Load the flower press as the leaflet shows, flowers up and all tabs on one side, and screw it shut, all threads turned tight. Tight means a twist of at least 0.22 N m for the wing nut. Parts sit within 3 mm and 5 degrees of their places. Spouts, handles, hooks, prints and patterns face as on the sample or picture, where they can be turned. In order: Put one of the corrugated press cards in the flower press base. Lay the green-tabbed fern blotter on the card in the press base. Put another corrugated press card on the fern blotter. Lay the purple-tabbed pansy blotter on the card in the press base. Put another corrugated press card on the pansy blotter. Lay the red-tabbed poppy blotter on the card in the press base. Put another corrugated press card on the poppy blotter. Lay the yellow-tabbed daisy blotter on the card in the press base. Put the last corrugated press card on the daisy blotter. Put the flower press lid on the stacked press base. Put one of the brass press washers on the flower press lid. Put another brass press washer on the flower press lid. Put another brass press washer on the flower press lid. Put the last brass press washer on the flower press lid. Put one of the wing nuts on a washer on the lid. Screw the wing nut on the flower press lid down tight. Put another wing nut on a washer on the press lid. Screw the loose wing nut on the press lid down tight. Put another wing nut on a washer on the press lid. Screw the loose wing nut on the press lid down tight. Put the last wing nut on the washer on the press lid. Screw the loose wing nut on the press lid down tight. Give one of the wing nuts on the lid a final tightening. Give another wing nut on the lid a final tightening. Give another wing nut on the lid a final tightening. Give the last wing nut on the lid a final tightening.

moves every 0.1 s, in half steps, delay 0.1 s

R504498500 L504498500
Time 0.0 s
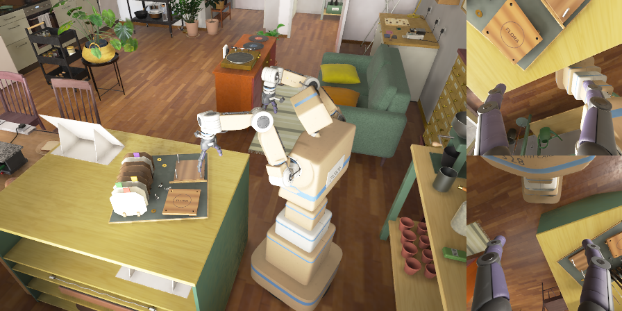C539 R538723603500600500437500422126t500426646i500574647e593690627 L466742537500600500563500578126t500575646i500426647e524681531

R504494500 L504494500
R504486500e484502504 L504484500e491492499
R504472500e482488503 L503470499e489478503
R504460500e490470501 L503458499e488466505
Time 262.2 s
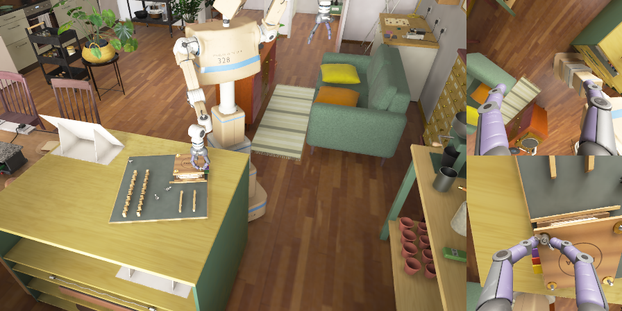C539 R448787578500600500400500506018t500482647i500517647e442714641 L616657701500600500412500453126t500575646i500426647e568598730

R498476503500374500500i500501500
R496480502500376500500i500501500
R496486502501372498500
R499492502501376498500
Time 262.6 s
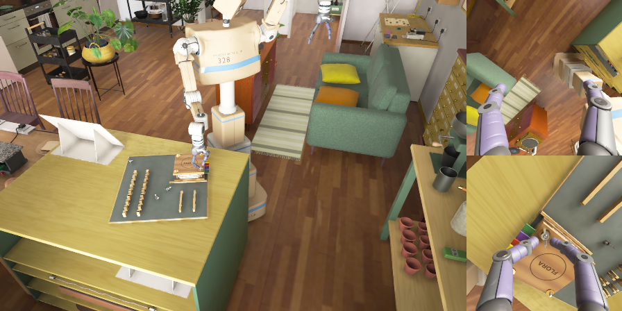C539 R448783579499600500432499426018t500482647i500517646e436719644 L616657702500600500412500453126t500575646i500426647e568598730

R499494502501376498500
R499496502500374500500
R498498503500376500500
R498498503501376498500
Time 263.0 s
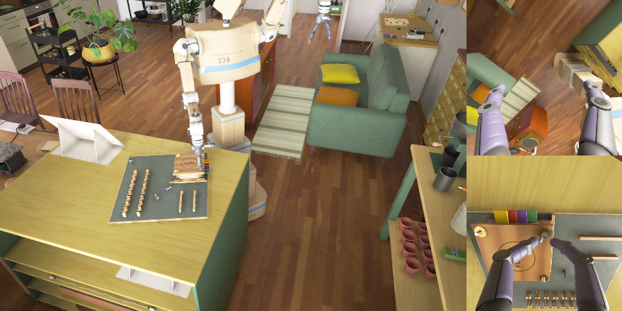C539 R448782579499600500515500401018t500482647i500517646e433720645 L616657701500600500412500453126t500575646i500426647e568598730

R499498502501374498500
R500496500501372498500
R499498502501374498500
R498510503500374500500
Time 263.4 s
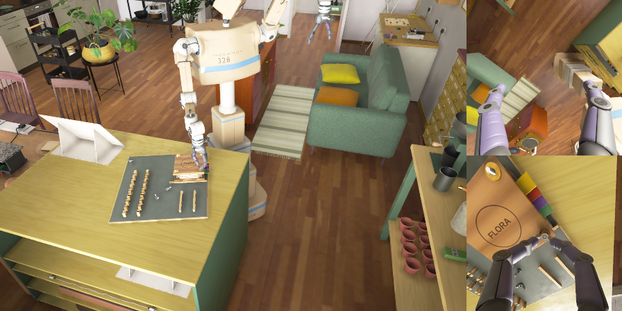C539 R448782578500600500586500450018t500482647i500517646e431719644 L616657701500600500412500453126t500575646i500426647e568598730

R498520503500390500500
R498522503501472498500
R498518503501564498500
R501508503498616499500
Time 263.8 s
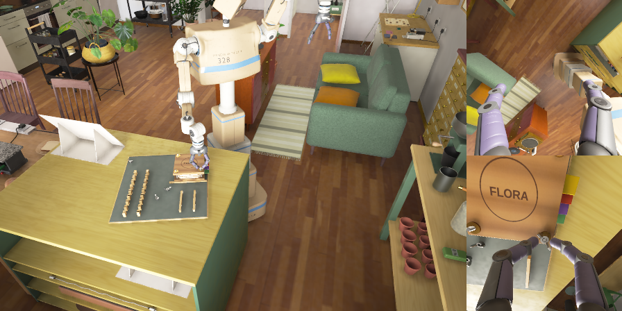C539 R447786578499600500599500511018t500482647i500517646e428717641 L616657701500600500412500453126t500575646i500426647e568598730

R501500503497626501500
R500498504500630500500t500500499
R500498504500626500500i500499500
R501498503500626500500
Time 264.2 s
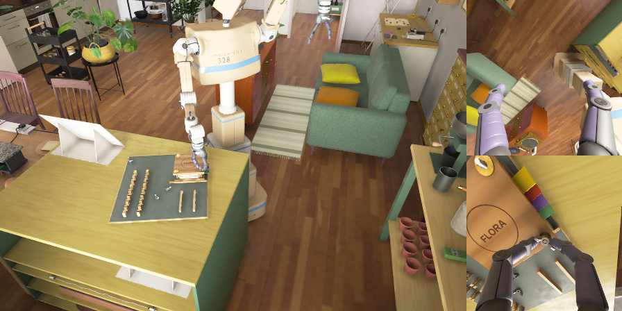C539 R447787579500600500574500432019t500482647i500518647e431719644 L616657702500600500412500453126t500575646i500426647e568598730

R501498503499626502500t500501500
R498496503499626502500
R498496503499624502500
R499498502500626500500
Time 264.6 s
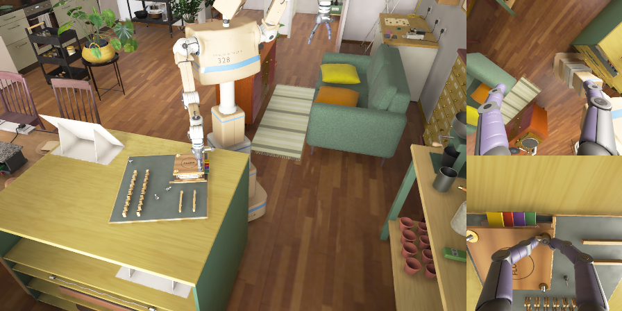C539 R448787579500600500493500400019t500482646i500518647e435719645 L616657701500600500412500453126t500575646i500426647e568598730

R498498503500626500500i500498500
R498496503499626502500
R498496503499626502500
R498498503502628501500
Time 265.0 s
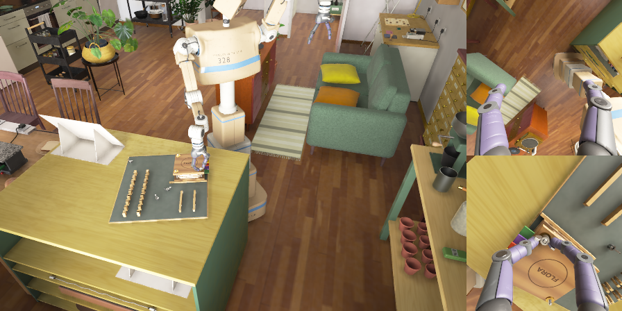C539 R448787578501600500418500443019t500482646i500517647e439716643 L616657701500600500412500453126t500575646i500426647e568598730

R497498505502624501500i500498499
R497496505500614500500
R500496504499606502500
R500496504502604501500
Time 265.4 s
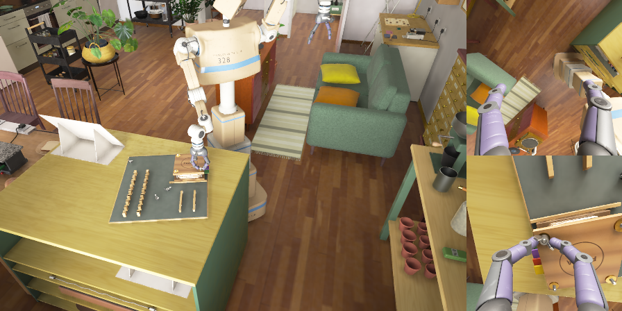C539 R447788578501600500404501527017t500482646i500516647e445710639 L616657701500600500412500453126t500575646i500426647e568598730

R500496504502596501500
R498496503500560500500
R500496504499524502500i500500499
Ri500500499
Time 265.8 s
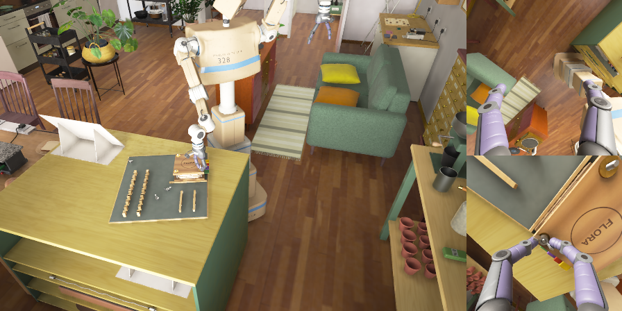C539 R448788578500600500438500578018t500482646i500516646e447705635 L616657701500600500412500453126t500575646i500426647e568598730

R498496503500500500500i500501500
Ri500500501
hold
hold
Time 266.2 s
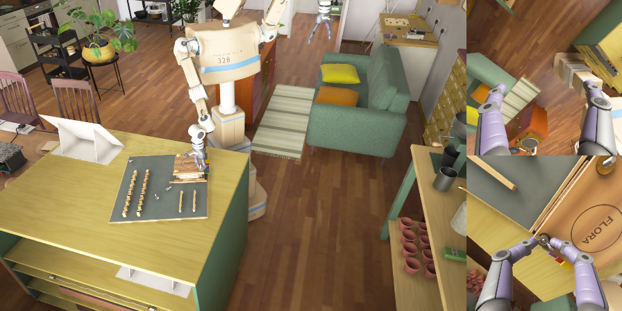C539 R448788578500600500439500579019t500482646i500517647e447705635 L616657701500600500412500453126t500575646i500426647e568598730

hold
hold
R495496504
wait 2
Rt500501499i500499499
hold
R495482504e499502502
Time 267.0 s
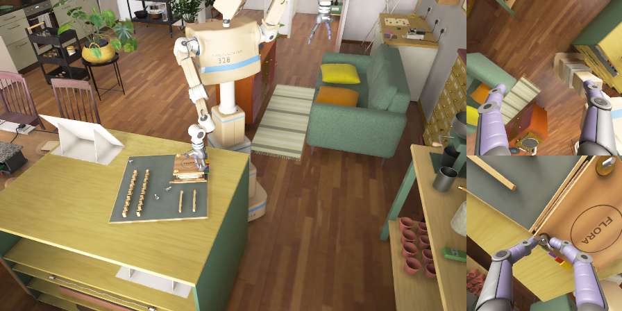C539 R447788578500600500439500579019t500482646i500517647e447705635 L616657702499600500412500453126t500575646i500426647e568598730

R491458507500498500500
R467450513501486498500
R430464524505468496500i500501500
R406488533506454494500e425546514
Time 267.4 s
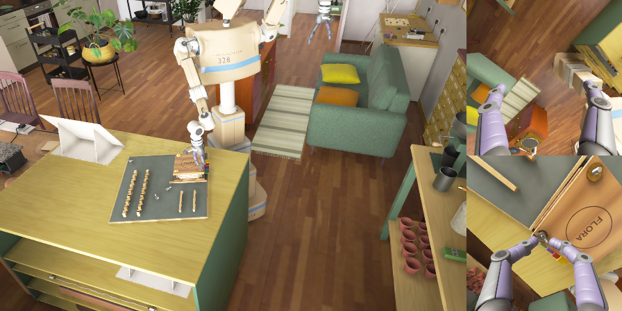C539 R445782579500600500436500577017t500482646i500516646e446706636 L616657701499600500412500453126t500575646i500426647e568597730

R394502538506448494500t500500501e402560528
R391510543507446495500e401554535
R393510540509448496500e418534529
R393510540509446496500e430522524
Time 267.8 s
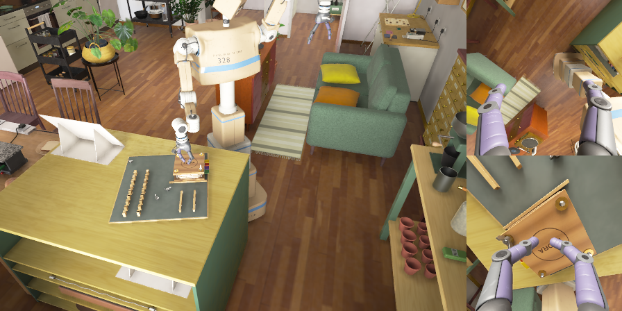C539 R425781586503600505414500551018t500483646i500517646e428717641 L616657701500600500412500453126t500575646i500426647e568598730

R396508539509446496500
R397508537508448498500
R396510539507448500500
R396512539507448500500
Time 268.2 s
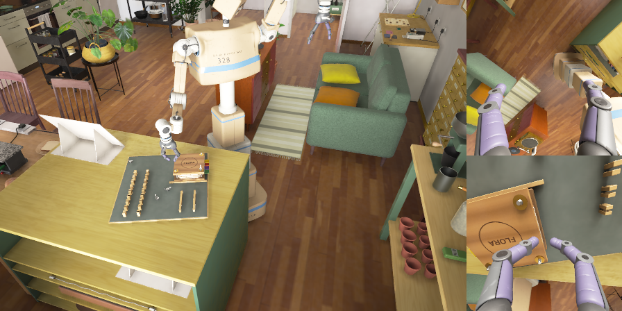C539 R404784594502599512401500515018t500483646i500517646e415721646 L616657701500600500412500453126t500575646i500426647e569598730

R396512539509446501500
R397510537508448502500
R397510537507448504500
R398510540507446504500
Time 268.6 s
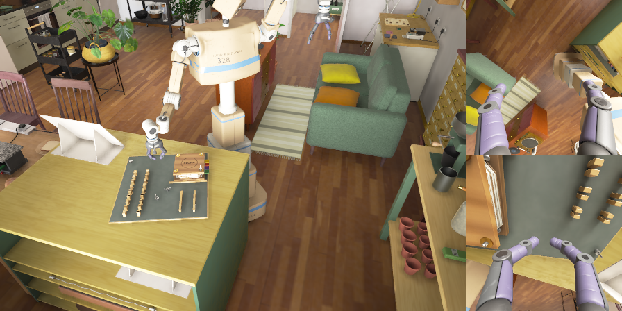C539 R382787601496598518403501477018t500483646i500517646e406722650 L616657701500600500412500453126t500575646i500426647e569598730

R401510539507446504500
R396510539507446504500
R399510538506448506500
R399510538505448507500
